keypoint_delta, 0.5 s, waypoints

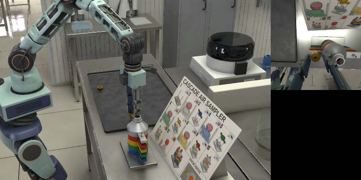R -18 738 1225, -1 100 0, 52 1 -86, 39. Base. Camera 910, -1 47 88, 100 1 0

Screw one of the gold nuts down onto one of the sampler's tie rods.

R500500499471500450529500554 B500500500
